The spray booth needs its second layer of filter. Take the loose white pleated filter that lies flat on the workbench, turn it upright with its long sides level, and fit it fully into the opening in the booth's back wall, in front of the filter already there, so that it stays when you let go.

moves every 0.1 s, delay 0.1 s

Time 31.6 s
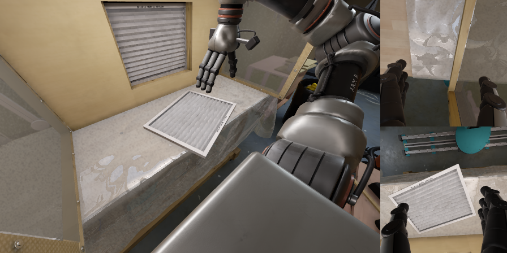C543 R524544357500600500423500436126t500425645i523574647m500574647r477574647e601517345 L365561291500600500576500564126t500576645i523426647m500426647r477426647e362516209

hold
R498501501500498500500t500506500i500494500m500494500r500494500
R496503504500496500500t500511500i500489500m500489500r500489500
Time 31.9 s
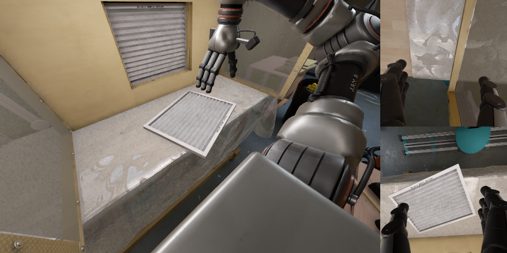C543 R524544357500600500424500435126t500425645i523573647m500573647r477573647e600517345 L365561291500600500576500564126t500576645i523426647m500426647r477426647e362516209

R492508509500492500500t500511500i500489500m500489500r500489500e493504507
R488513513500487500500t500509499i500490499m500490499r500490499e490507511
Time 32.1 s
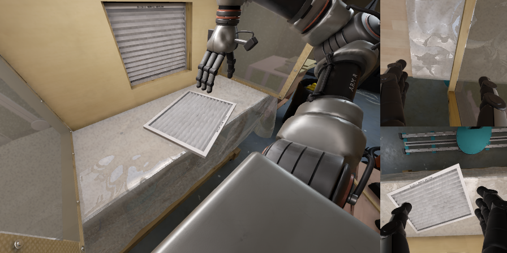C543 R523545358500600500427500432115t500432646i523565647m500565647r477565647e600517345 L365560291500600500576500564126t500576645i523426647m500426647r477426647e362516209

R486518518500483500500t500507499i500489499m500489499r500489499e489510513
R486522521500480500500t500506500i500489500m500489500r500489500
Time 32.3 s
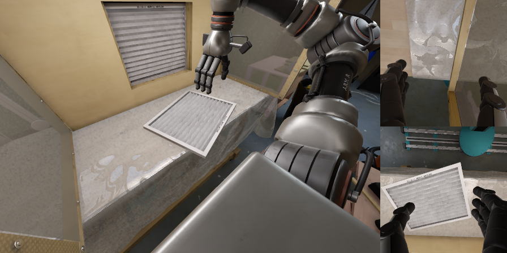C543 R520548361500600500435500424104t500438645i523559647m500559647r477559647e598519348 L365560291500600500576500564126t500576645i523426647m500426647r477426647e362516209

R491527522500479500500t500506500i500488500m500488500r500488500
R495529521501478501500t500507500i500487500m500487500r500487500
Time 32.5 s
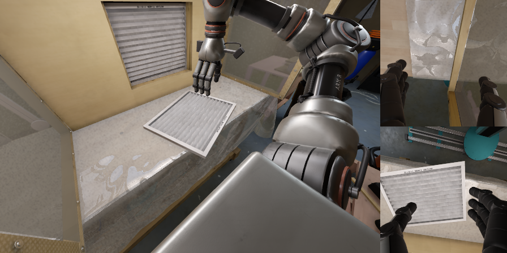C543 R517554366501600500448500415094t500441645i523552647m500552647r477552647e595521350 L365561291500600500576500564126t500576645i523426647m500426647r477426647e362516209

R500530520501478501500t500508500i500488500m500488500r500488500
R505530518500479500500t500509500i500488500m500488500r500488500
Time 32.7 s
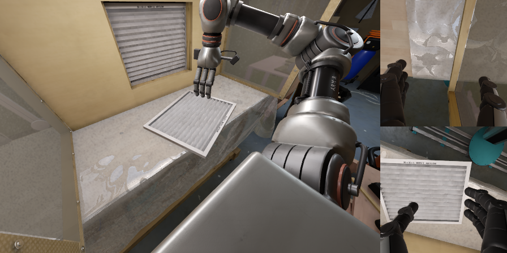C543 R516560371500600500464500407082t500444645i523544646m500544646r477544646e594523352 L365561291500600500576500564126t500576645i523426647m500426647r477426647e362516209

R509531516500479500500t500510499i500495500m500495500r500495500
R512531515501478501500t500511499i500495500m500495500r500495500
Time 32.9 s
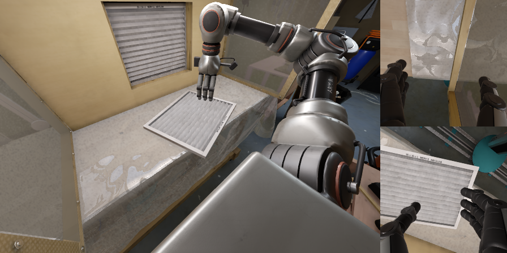C543 R518567375500600500479500402071t500449645i523537647m500537647r477537647e595527353 L365561291500600500576500564126t500576645i523426647m500426647r477426647e362516209

R514531513501478501500t500511500i500496500m500496500r500496500
R517530511500478500500t500510500
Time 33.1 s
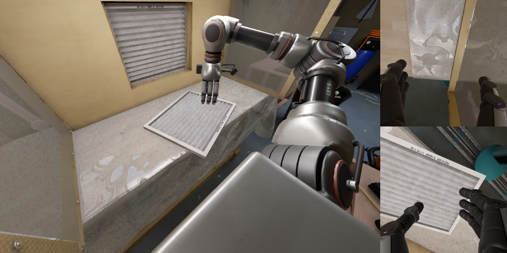C543 R521574378500600500496500400063t500455645i523536647m500536647r477536647e598531352 L365561291500600500576500564126t500576645i523426647m500426647r477426647e362516209

R518530509500478500500t500503500
R519530508501478500500t500510499i500494499m500494499r500494499
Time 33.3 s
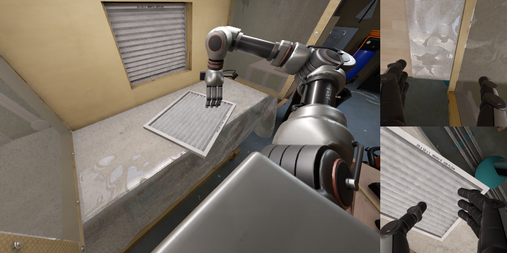C543 R524581380500600500514500401056t500460645i523534647m500534647r477534647e600536352 L365561291500600500576500564126t500576645i523426647m500426647r477426647e362516209

R520529507501478500500t500504500i500499500m500499500r500499500
R521529505500478500500t500507500i500497500m500497500r500497500
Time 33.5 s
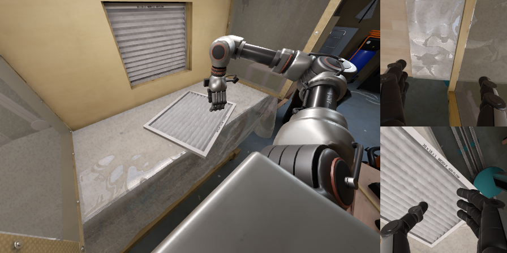C543 R529588382500600500530500405050t500464645i523531646m500531646r477531646e604540350 L365561291500600500576500564126t500576645i523426647m500426647r477426647e362516209

R522528504500479500500t500501500i500502500m500502500r500502500
R522529503500479500500i500502500m500502500r500502500
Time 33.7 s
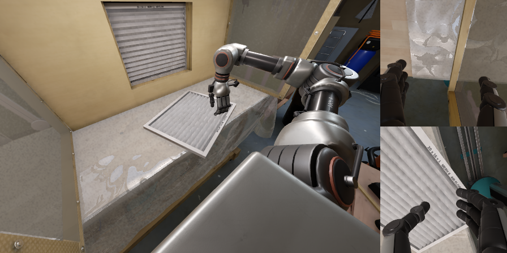C543 R534595383500600500546500411047t500466645i523531646m500531646r477531646e607545348 L365561291500600500576500564126t500576645i523426647m500426647r477426647e362516209

R521528501500479500500
R519525500501482500500
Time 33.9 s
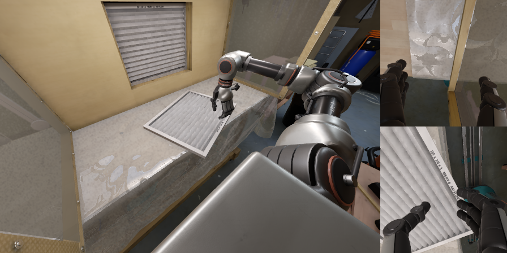C543 R539601384500600500560500420048t500466645i523532646m500532646r477532646e611549345 L365561291500600500576500564126t500576645i523426647m500426647r477426647e362516209

R516521499501487500500
R512518498500491500500
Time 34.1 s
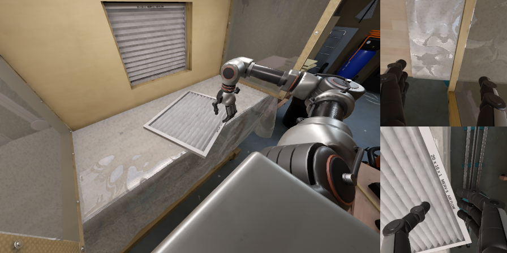C543 R543607384499600500570501428049t500466645i523532646m500532646r477532646e614553342 L365561291500600500576500564126t500576645i523426647m500426647r477426647e362516209

R508513498500495500500
R505508499
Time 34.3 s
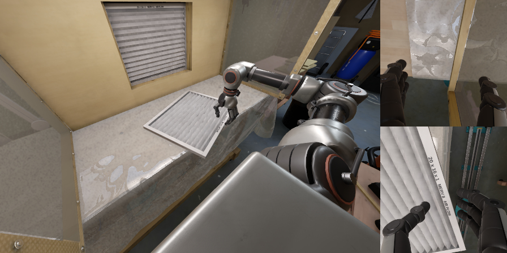C543 R545610383499600500574501433049t500466645i523533646m500533646r477533646e616555340 L365560291500600500576500564126t500576645i523426647m500426647r477426647e362516209

R502504499
hold
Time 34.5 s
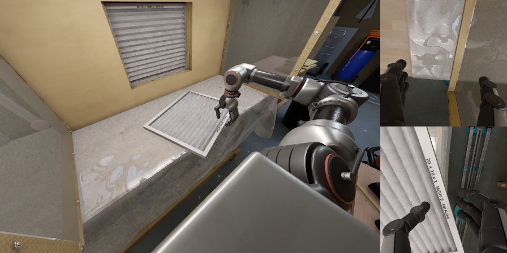C543 R546612383499600500574501433049t500466645i523533646m500533646r477533646e617556339 L365561291500600500576500564126t500576645i523426647m500426647r477426647e362516209

hold
R500501500
R500505501
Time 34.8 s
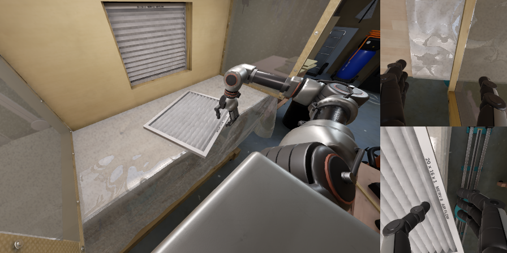C543 R546612383499600500574501433049t500466645i523533646m500533646r477533646e617556339 L365561291500600500576500564126t500576645i523426647m500426647r477426647e362516209

R500510501
R499514501
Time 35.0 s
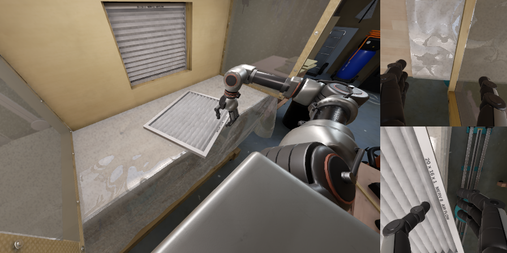C543 R546613383500600500574500433049t500466645i523533646m500533646r477533646e617556339 L365561291500600500576500564126t500576645i523426647m500426647r477426647e362516209

R499515501
R500512501
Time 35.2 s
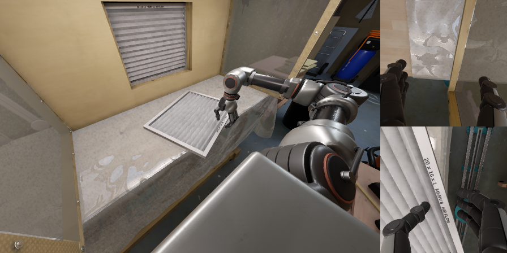C543 R546616383500600500574500433049t500466645i523533646m500533646r477533646e616556339 L365561291500600500576500564126t500576645i523426647m500426647r477426647e362516209

R500508501
R500506500
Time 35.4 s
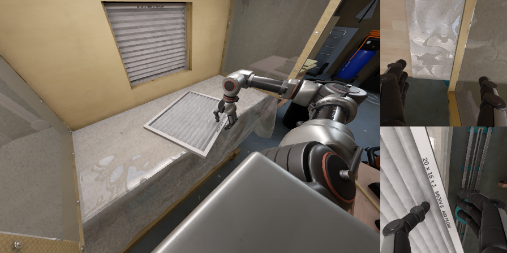C543 R546619384499600500574501433049t500466644i523533646m500533646r477533646e616556339 L365561291500600500576500564126t500576645i523426647m500426647r477426647e362516209

R501506500
R501506500499500499500t500498501
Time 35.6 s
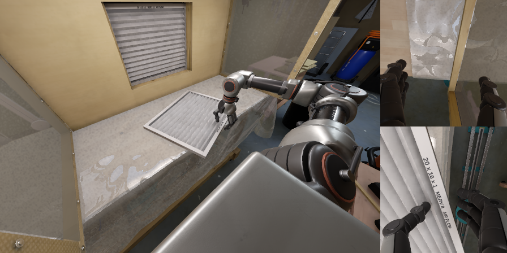C543 R546619384499600501574502433048t500467644i523533646m500533646r477533646e616556340 L365561291500600500576500564126t500576645i523426647m500426647r477426647e362516209

hold
hold
R502505497499499499500t500497502
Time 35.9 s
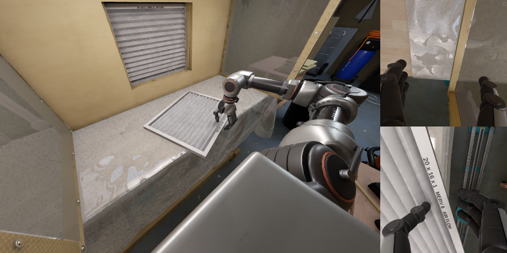C543 R546619384499600501574502433048t500467644i523533646m500533646r477533646e617556339 L365561291500600500576500564126t500576645i523426647m500426647r477426647e362516209

R504504494501498501500
R509505486503496504500e516512479
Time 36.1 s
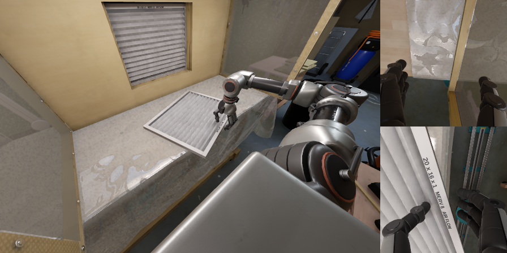C543 R546619384498600502574503433049t500466644i523533646m500533646r477533646e617557339 L365561291500600500576500564126t500576645i523426647m500426647r477426647e362516209

R513507479505494507500
R512508480507495509500
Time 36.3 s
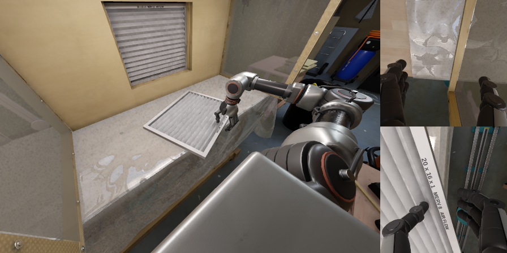C543 R547619381495600505576507435053t500462646i523533646m500533646r477533646e621560334 L365561291500600500576500564126t500576645i523426647m500426647r477426647e363516209

R510509485509497511500t500504500
R508509489510497513500t500505500
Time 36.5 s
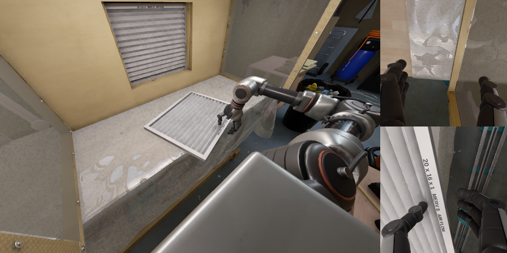C543 R550621377487598511577517439054t500461646i523533646m500533646r477533646e626565325 L365561291500600500576500564126t500576645i523426647m500426647r477426647e362516209

R506508491510498514500e514529451
R505508492509498514500t500506499e509531452
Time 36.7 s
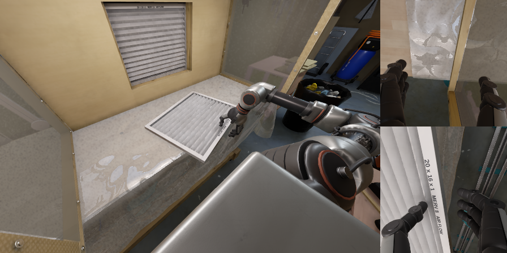C543 R551622375476595519576530443054t500461646i523533646m500533646r477533646e631571314 L365561291500600500576500564126t500576645i523426647m500426647r477426647e362516209

R505508493510498513500t500506499
R504508495510499514500t500507499
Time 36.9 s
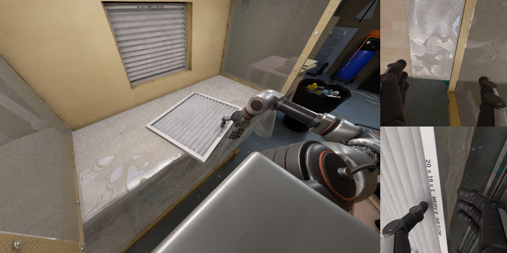C543 R552623373466591525573542446053t500462646i523533646m500533646r477533646e633577303 L365560291500600500576500564126t500576645i523426647m500426647r477426647e362516209

R503508496510499514500
R502508497510499514500e497521458
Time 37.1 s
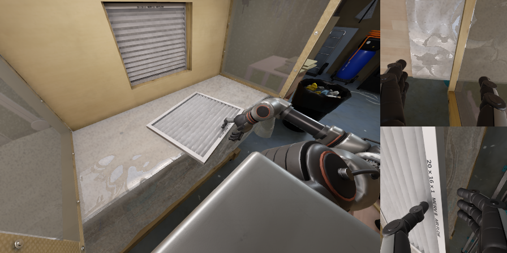C543 R552625372456584532568554451052t500463645i523533646m500533646r477533646e634583293 L365560291500600500576500564126t500576645i523426647m500426647r477426647e362516209

R501508497510499515500t500507499e497515462
R500508498510500515500e496513466
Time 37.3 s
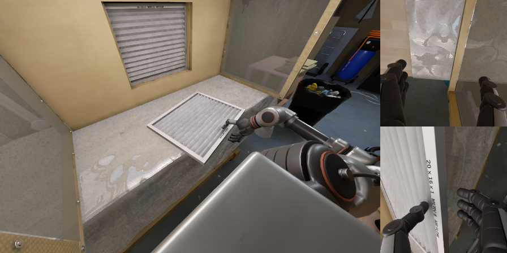C543 R552626372447576538562565456051t500464645i523533646m500533646r477533646e633588284 L365561291500600500576500564126t500576645i523426647m500426647r477426647e362516209

R499507501511500514500e492516471
R494502505511500514500e489520479
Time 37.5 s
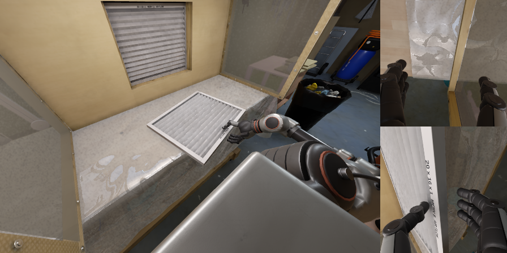C543 R552627372439566543554575462050t500464645i523533646m500533646r477533646e632590276 L365560291500600500576500564126t500576645i523426647m500426647r477426647e362516209

R490498508510500514500t500506499e487523486
R490497508509500513500e486524490
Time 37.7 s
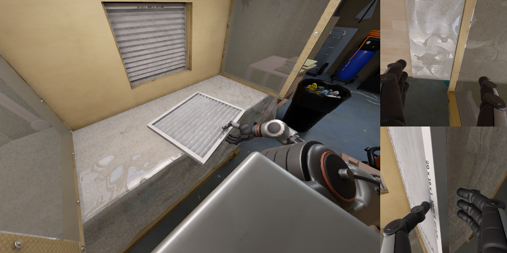C543 R551627373432556548546583468048t500467645i523533646m500533646r477533646e630594272 L365560291500600500576500564126t500576645i523426647m500426647r477426647e362516209

R491496506508500512500t500499500e491516493
R495497503506500509500t500496500e496506496
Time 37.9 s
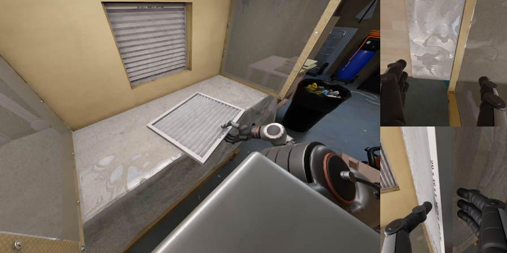C543 R548626374427545551537589474045t500470644i523533646m500533646r477533646e627600269 L365561291500600500576500564126t500576645i523426647m500426647r477426647e362516209

R498498501504501505500e499500497
R500500500
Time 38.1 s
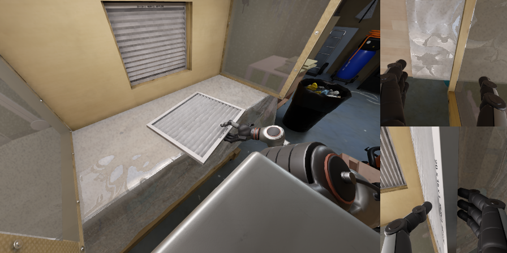C543 R547625375424538553531593479046t500469644i523533646m500533646r477533646e627601269 L365560291500600500576500564126t500576645i523426647m500426647r477426647e362516209

hold
hold
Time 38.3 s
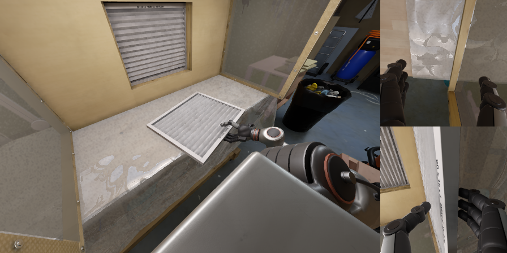C543 R547625375424535554529593480048t500467644i523533646m500533646r477533646e626601268 L365560291500600500576500564126t500576645i523426647m500426647r477426647e362516209

hold
Rt500504500i500495500m500495500r500495500
hold
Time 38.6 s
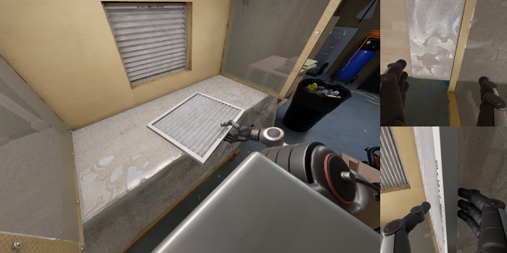C543 R547625375424535554529594480048t500466644i523533646m500533646r477533646e626601268 L365560291500600500576500564126t500576645i523426647m500426647r477426647e362516209

hold
Rt500504500i500496500m500496500r500496500
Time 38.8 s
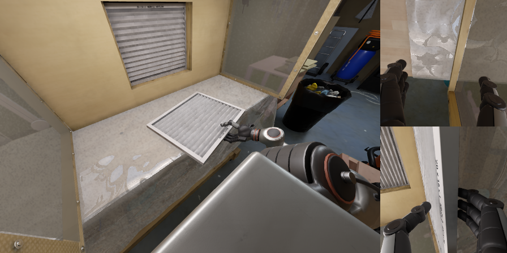C543 R547625375424535554529594480043t500468644i523529646m500529646r477529646e626601268 L365560291500600500576500564126t500576645i523426647m500426647r477426647e362516209

Rt500504500i500496500m500496500r500496500
Ri500496500m500496500r500496500
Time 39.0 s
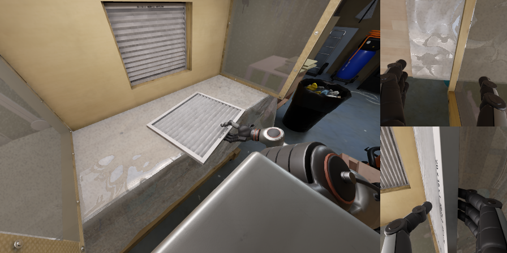C543 R547625375424535554529594480040t500470644i523528646m500528646r477528646e626601268 L365560291500600500576500564126t500576645i523426647m500426647r477426647e362516209

Rt500504500i500496500m500496500r500496500
Ri500496500m500496500r500496500
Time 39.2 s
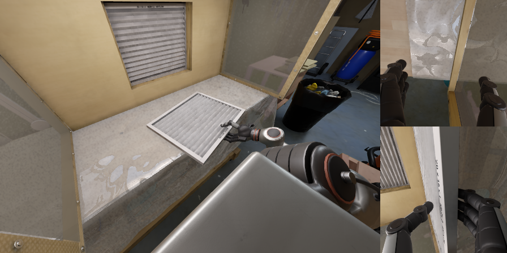C543 R547625375424535554529594480035t500472644i523525646m500525646r477525646e626601268 L365560291500600500576500564126t500576645i523426647m500426647r477426647e362516209

Rt500504500i500496500m500496500r500496500
Ri500496500m500496500r500496500
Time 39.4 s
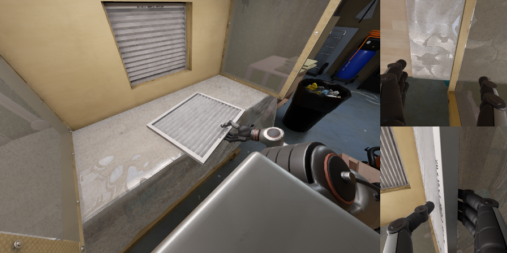C543 R547625375424535554529594480031t500474644i523523646m500523646r477523646e626601268 L365560291500600500576500564126t500576645i523426647m500426647r477426647e362516209

Rt500504500i500496500m500496500r500496500
Ri500496500m500496500r500496500
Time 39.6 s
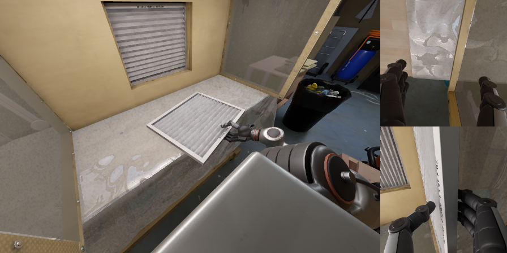C543 R547625375424535554529594480027t500476644i523520646m500520646r477520646e626601268 L365560291500600500576500564126t500576645i523426647m500426647r477426647e362516209

Rt500503500i500496500m500496500r500496500
Rt500503500i500496500m500496500r500496500
